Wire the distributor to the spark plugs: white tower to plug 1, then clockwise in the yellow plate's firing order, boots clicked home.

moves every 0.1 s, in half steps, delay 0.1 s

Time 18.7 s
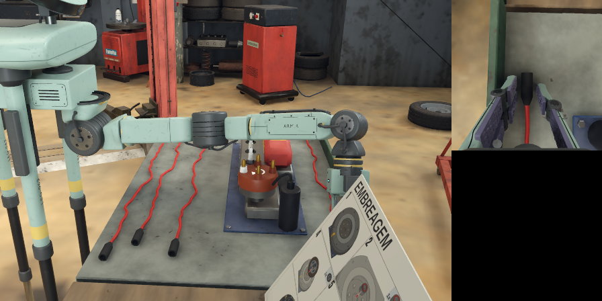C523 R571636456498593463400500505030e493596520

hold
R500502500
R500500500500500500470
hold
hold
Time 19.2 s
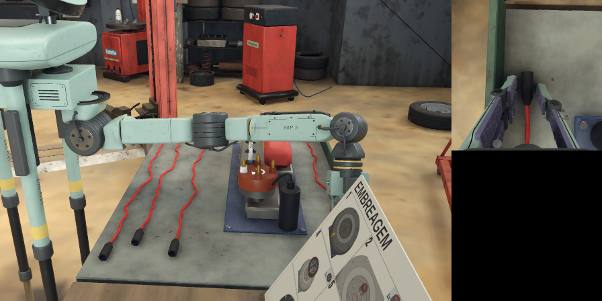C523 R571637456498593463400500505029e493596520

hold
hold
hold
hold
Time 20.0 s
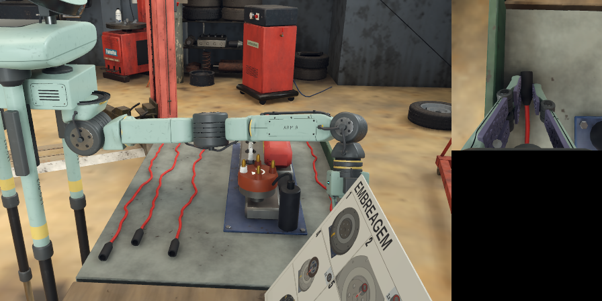C523 R571637456498593463400500505017e493596520

R496468499503502497500
R490456501508506493500
R482442502517510488500
R475438502523514486500e491456503
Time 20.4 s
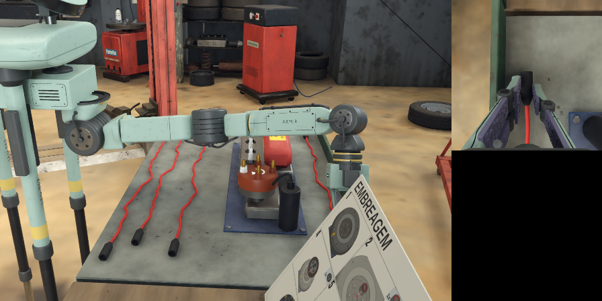C523 R569629457501594466400503507017e492591520

R479458501518510490500
hold
hold
hold
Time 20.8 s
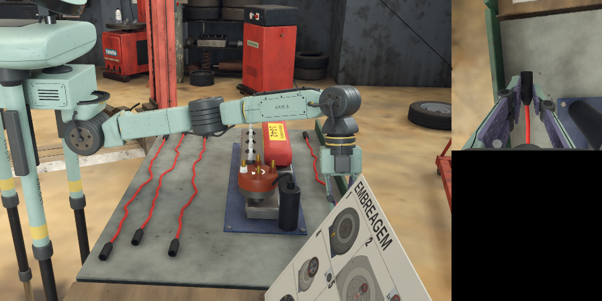C523 R566622457505597476401508513017e491587521

hold
hold
hold
R499498498
hold
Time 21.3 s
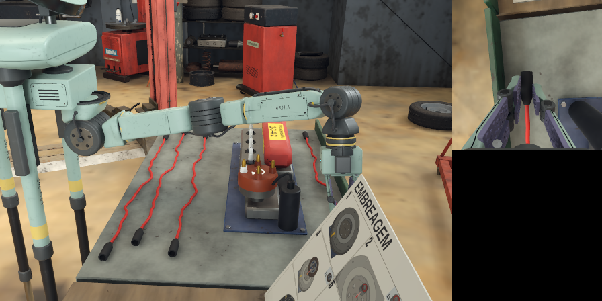C523 R566622457505597475401508513017e491587520

hold
hold
R498478501503512491500
R494454502508524479500
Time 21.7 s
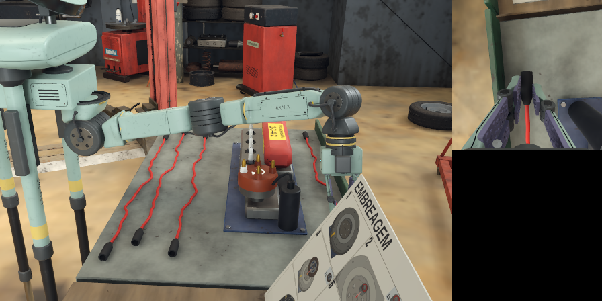C523 R566622456505597476401509514017e491586521

R487442504510528473500
R480448504510528473500
R474454504509528476500
R468458506509530476500e497474560
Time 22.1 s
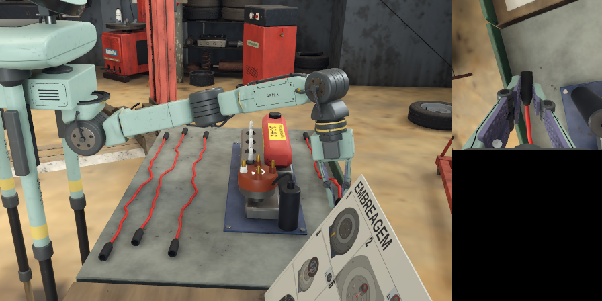C523 R563610457519596480410525535017e492581532

R461462509509530476500
R456466508509528476500
R452472507508528474500
R450476508508528474500
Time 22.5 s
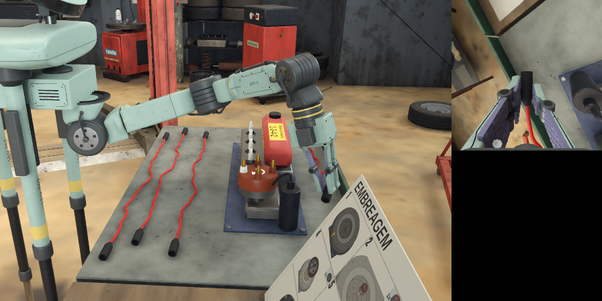C523 R554603459533592481425538555017e491577545

R449480511511530475500e487480557
R449482511511528475500e487484551
R447486511511528475500e495508548
R449488513509528476500e498516545
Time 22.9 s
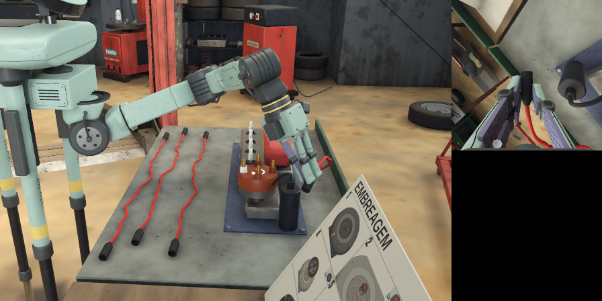C523 R543599461547586479447546571017e489575557

R452490514509528476500
R451488516511528475500
R449488517511528475500
R449488519509528476500
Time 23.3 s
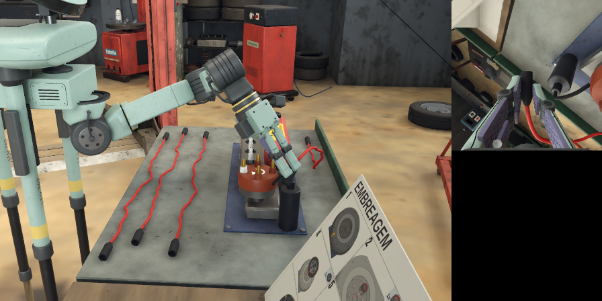C523 R532596464557578474473548583017e486575567

R450488521508530474500
R451488525511530475500
R454486528511528475500e474498555
R458486531510528473500e471502558
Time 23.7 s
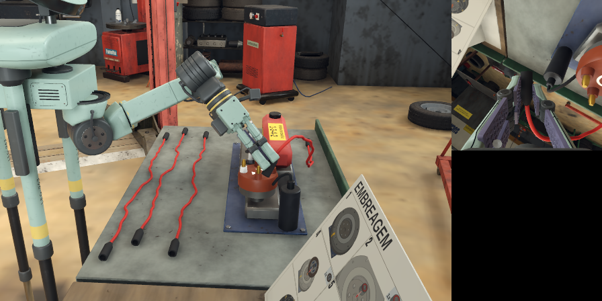C523 R522594469564568466500545589017e482576579

R461486536508528474500e469514561
R464486539509528476500e469524565
R470486542511528475500e465526566
R471486545510528473500e460534570
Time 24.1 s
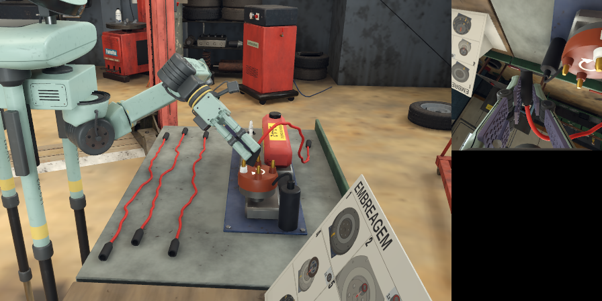C523 R513591477568558456526537589017e475580593

R476486548510528473500e449532576
R480486549509528476500e442534574
R483486550511530475500e440544573
R485486551510528473500
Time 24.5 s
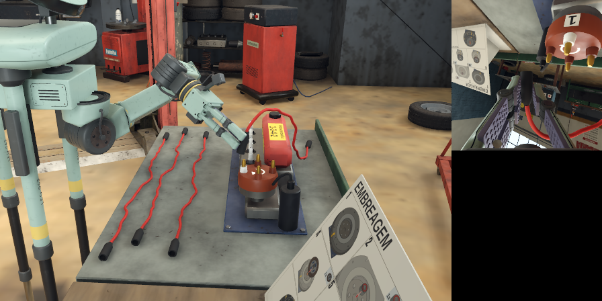C523 R508588487568548445551523583017e463588608

R492490553508528474500
R498494551509528476500
R507502542509526476500
R516510524506520481500
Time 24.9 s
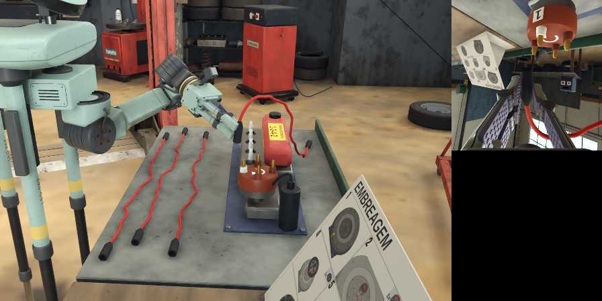C523 R507586498564540434569507572017e453603619

R524520503504512488500
R525522486
R516516486
R505506496502500499500
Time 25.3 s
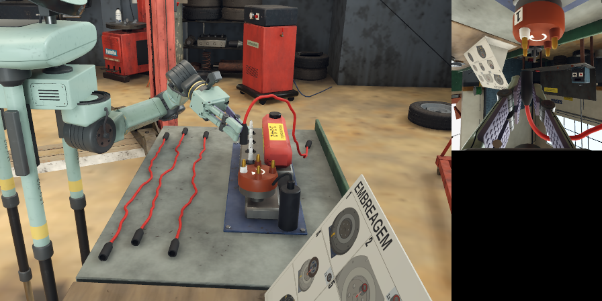C523 R512590498562537430575500566017e454609618

hold
hold
hold
hold
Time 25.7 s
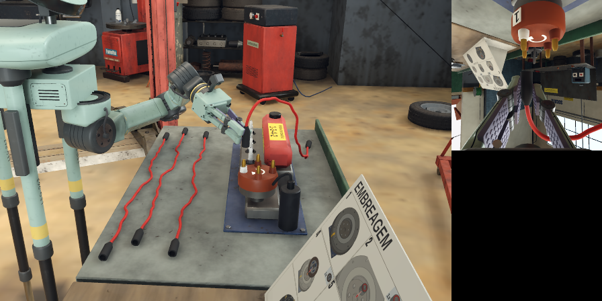C523 R512590498562537431575499566017e454609618

hold
hold
hold
R499508498
R497516497499502498500
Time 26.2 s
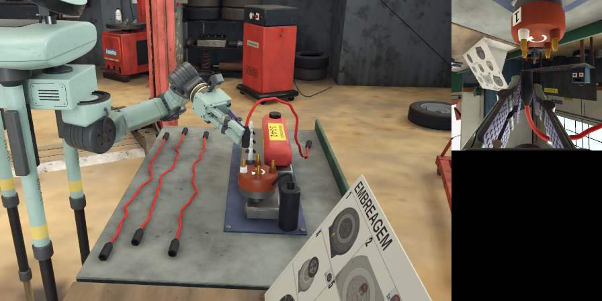C523 R512590498562537431575499566017e454609618

R497520497
R497522497
R499524498
R499528498
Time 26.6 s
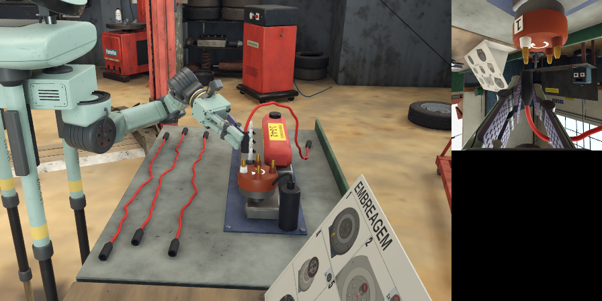C523 R511594497561536430576499566017e453613618

R500524500
R500520500
R500518500e493508504
R500516500
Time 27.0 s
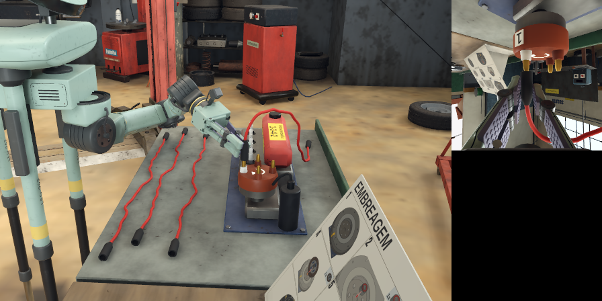C523 R511599497561536430576499566017e452617619

R498510501
hold
hold
R502512499503500501500
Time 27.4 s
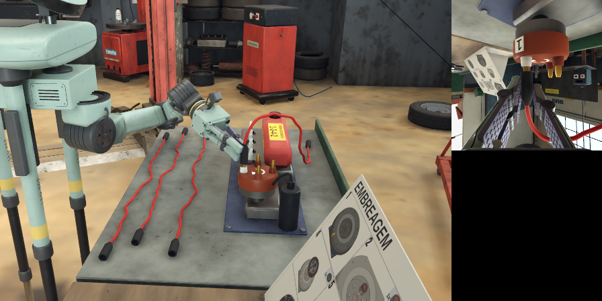C523 R511601497562536430575499566017e451617619

R501524497503500503500
R501532497506500506500
R503538497509500510500
R503538497
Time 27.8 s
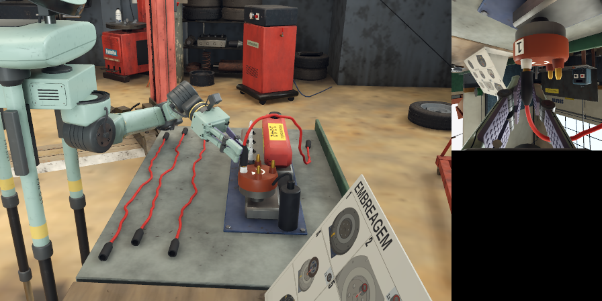C523 R511602497562536430575498566017e451618619

hold
R503530497509500510500
R503528497
R503518497504500507500
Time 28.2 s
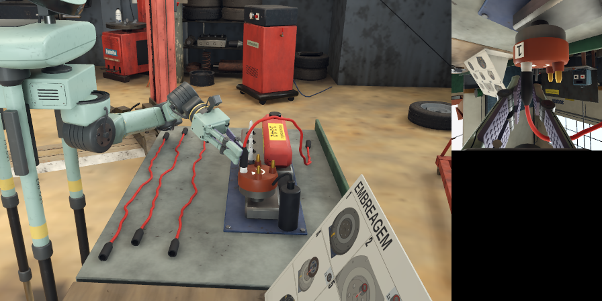C523 R511603497562537430575498566017e451618619

R502508499501500502500
R502502499500500500500
R502500499500500500500
R502498499
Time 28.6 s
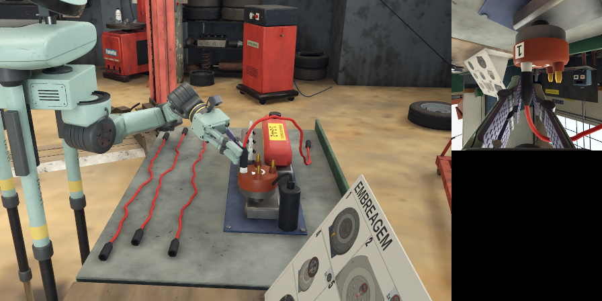C523 R511603497562536430575499566017e451619619

hold
hold
R502500499500500500513
R499498503
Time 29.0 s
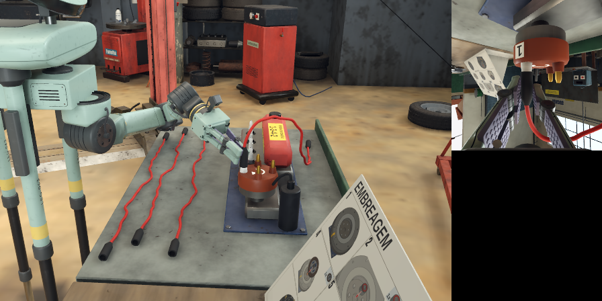C523 R511603497561537430576499566017e451619619

R485490518
R474482536500498500500
R480476553499492503500
R497478566497482509500
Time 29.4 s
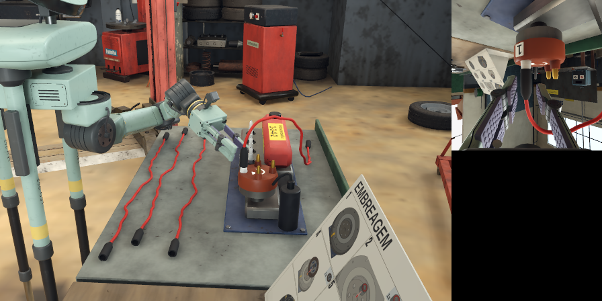C523 R507600502562537431575499567030e444618623

R519484572496474514500
R534490571496468514508e469468514
R542496568497464516500e480464511
R543500568497462516500e488470508
